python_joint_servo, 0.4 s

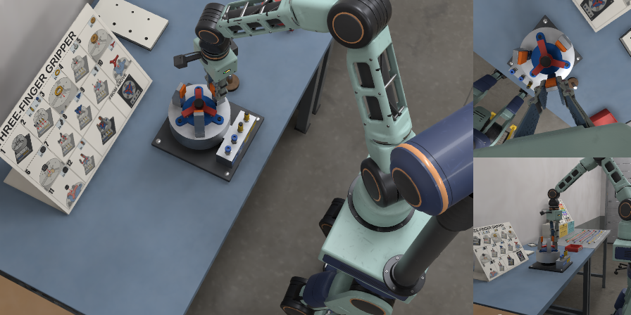R joints 39 32 34 106 -23 49 -53, 495 -97 171, 0 0 -100, 87 -50 0, 23. Torso joints 411. Base. Camera 49 682 1849, 17 -35 -92, -89 -47 1
arm.servo_j([0.675, 0.562, 0.601, 1.844, -0.409, 0.861, -0.927])
arm.gripper.move(0.023)
torso.move(0.411)
base.move(0.000, 0.000, 0.000)

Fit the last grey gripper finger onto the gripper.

arm.servo_j([0.675, 0.560, 0.600, 1.848, -0.410, 0.858, -0.926])
arm.gripper.move(0.042)
